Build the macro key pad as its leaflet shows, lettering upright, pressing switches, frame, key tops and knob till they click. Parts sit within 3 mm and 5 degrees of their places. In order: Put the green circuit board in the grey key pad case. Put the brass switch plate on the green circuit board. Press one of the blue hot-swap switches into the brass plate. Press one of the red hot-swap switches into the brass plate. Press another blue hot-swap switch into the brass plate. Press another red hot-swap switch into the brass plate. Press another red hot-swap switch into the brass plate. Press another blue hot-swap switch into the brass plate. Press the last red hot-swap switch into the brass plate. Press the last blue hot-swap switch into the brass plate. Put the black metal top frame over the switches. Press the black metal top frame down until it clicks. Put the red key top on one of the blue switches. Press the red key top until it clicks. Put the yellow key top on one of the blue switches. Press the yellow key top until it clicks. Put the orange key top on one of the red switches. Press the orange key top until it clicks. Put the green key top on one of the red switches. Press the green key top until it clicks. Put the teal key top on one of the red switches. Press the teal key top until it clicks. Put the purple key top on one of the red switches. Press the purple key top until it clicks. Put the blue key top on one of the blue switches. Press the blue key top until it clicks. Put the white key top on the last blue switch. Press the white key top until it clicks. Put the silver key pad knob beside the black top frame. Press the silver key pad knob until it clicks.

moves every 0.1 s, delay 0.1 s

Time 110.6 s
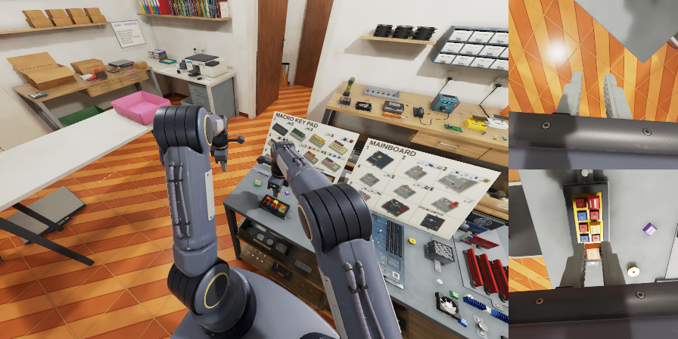C546 R525653355501600499550500587017e534565280 L466644386500600500507500400024e468548316

R495532503
R501517499
R502505498501500500500
hold
hold
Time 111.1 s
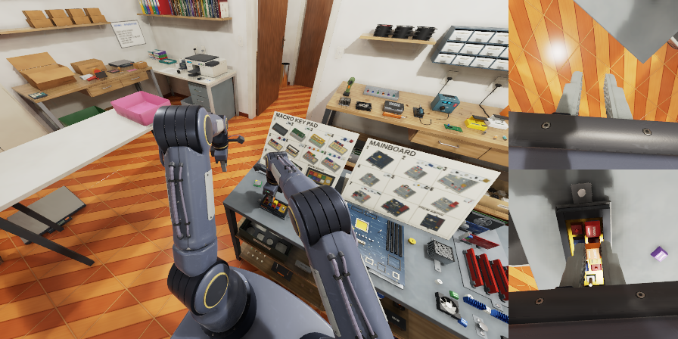C546 R522664357500600500551500586017e531573285 L466644386500600500507500400024e468548316

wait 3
R501498499
hold
R501499498
hold
hold
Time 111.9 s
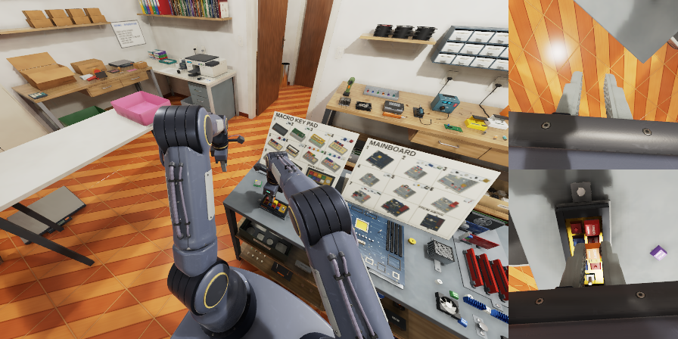C546 R522664357500600500551500586017e531573285 L466644386500600500507500400024e468548316

R500503500
R500507501500501500500
R500509500
R500506499501500500510
R500502499501500500504
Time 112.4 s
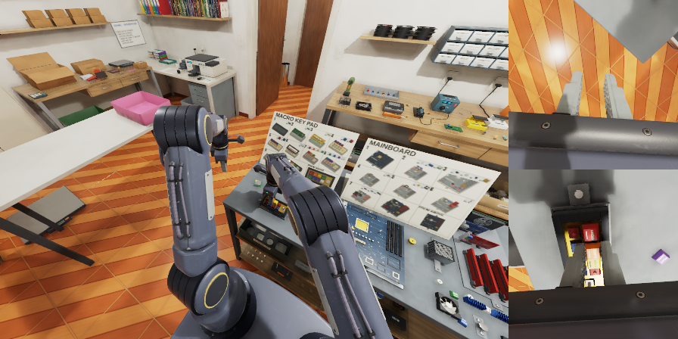C546 R522667357500600500551500586017e531575286 L466644386500600500507500400024e468548316

hold
hold
hold
hold
hold
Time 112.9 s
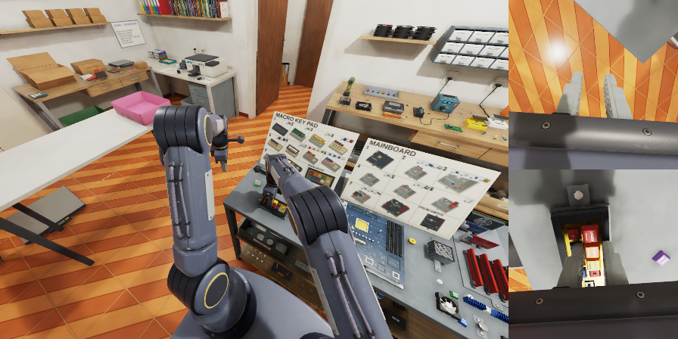C546 R522667357500600500551500586021e531575286 L466644386500600500507500400024e468548316

hold
R500494498
R501489499
R504491505
R508498510
R506505507
R502507502
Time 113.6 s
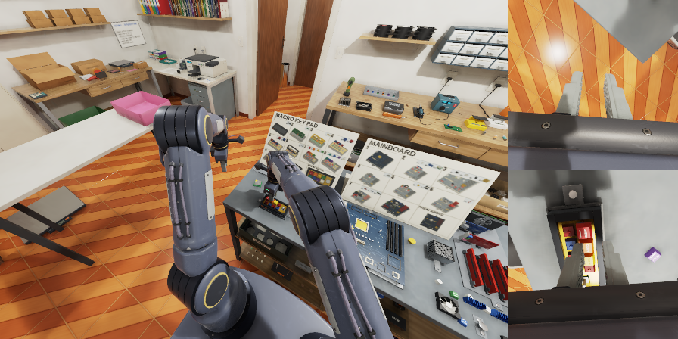C546 R523665360500600500551500586021e532576287 L466644386500600500507500400024e468548317

R500509499
R500510499
R500511499
hold
hold
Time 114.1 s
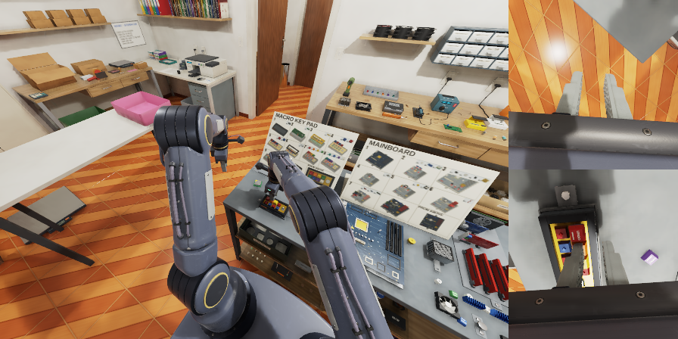C546 R524666361500600500551500586021e533578289 L466644386500600500507500400024e468548317

hold
R501497498
R502482498
R506463495
R513453489501500500503
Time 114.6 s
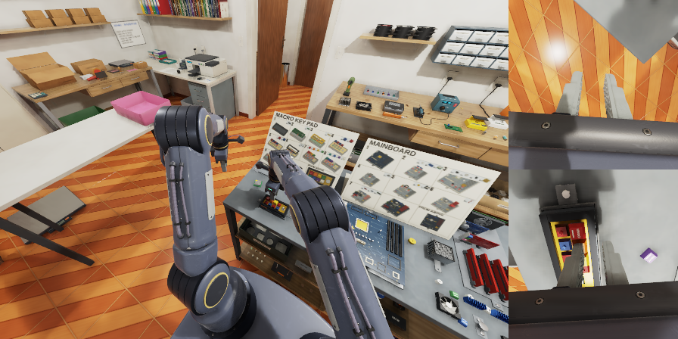C546 R524663360500600500551500586021e533576287 L466645386500600500507500400024e468548316

R527457481
R539469474
R547483469
R552493465
R554498464
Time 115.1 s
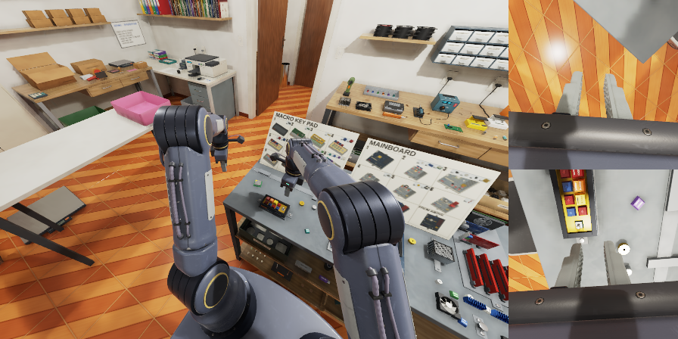C546 R540645350500600501551499586024e541558276 L466644386500600500507500400024e468548317

R555499464499499500500
R553499464
R555499463
R555499464500500499500
R553499465
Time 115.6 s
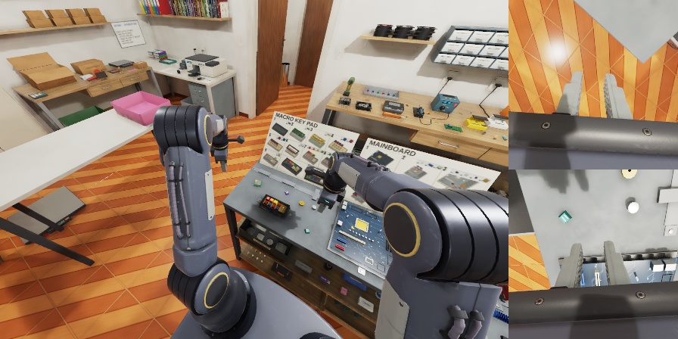C546 R569645332500600500550500586024e557547265 L466644386500600500507500400024e467548317

R554499464
R554500464500499500500
R554500464
R554499464
R554499464
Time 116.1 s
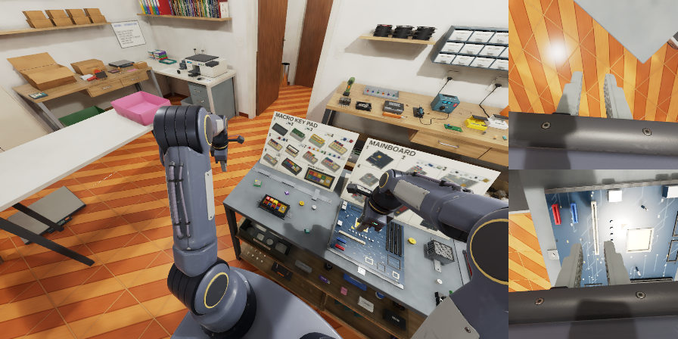C546 R598645313500600501550500587024e571542254 L466644386500600500507500400024e467548317

R554499464
R555500464
R554500465
R553499465500499500500
R554499464
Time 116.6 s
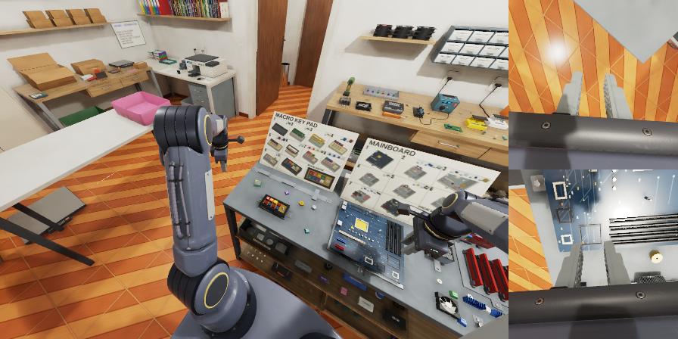C546 R627645295500600500550500587024e583543246 L466644386500600500507500400024e467548317

R554500464
R554501464
R552507465500500499500
R548515468
R537528476
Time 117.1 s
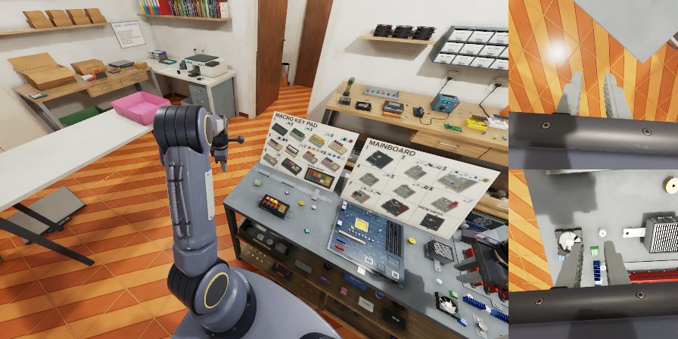C546 R656646277500600500549500587024e597548244 L466644386500600500507500400024e467548317

R524538484
R512538491
R504529496
R500515499
hold
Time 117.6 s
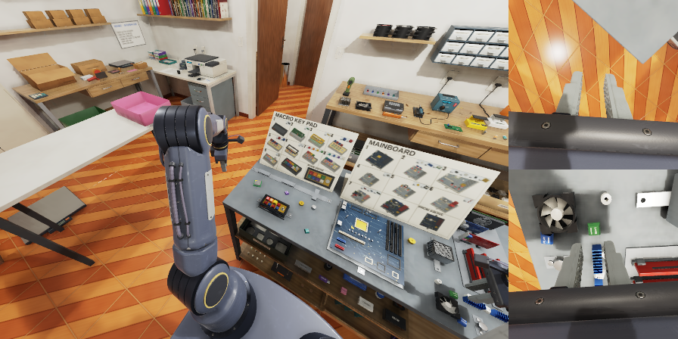C546 R668663269500600500549500587024e608558248 L466644386500600500507500400024e467548317

R499499500
hold
hold
hold
R498499500
R498499500500499500500
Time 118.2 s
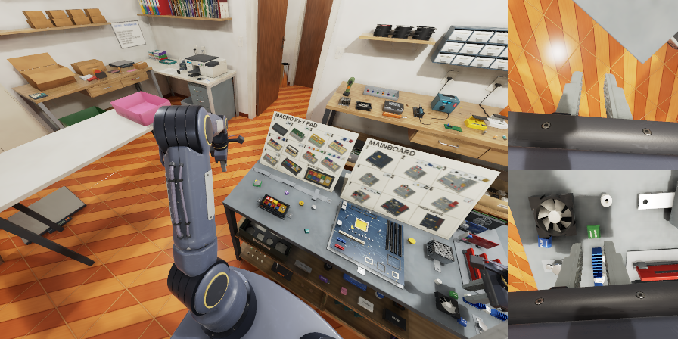C546 R667665269500600500549500587024e608558248 L466644386500600500507500400024e467548317

hold
R499500499500500500500
hold
hold
R499507501
R498515502500501500500
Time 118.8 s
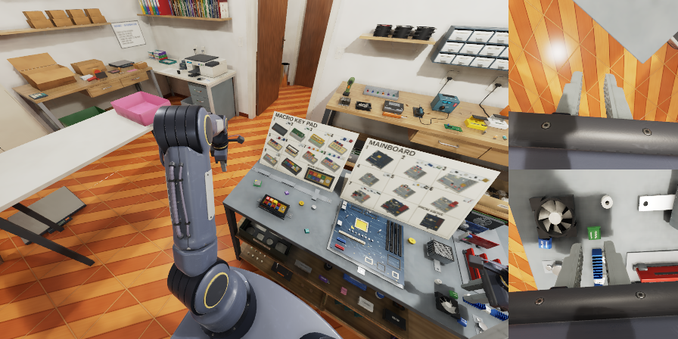C546 R667665269500600500548500588024e608558248 L466644386500600500507500400024e467548317

R498520502
R499520500
R499516499
R500511499
R500505500
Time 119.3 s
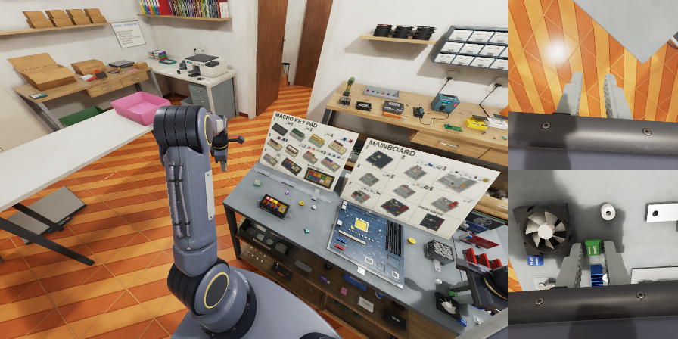C546 R667675270500600500549500587024e611563251 L466644386500600500507500400024e467548317

hold
hold
R499500500500500500476
hold
hold
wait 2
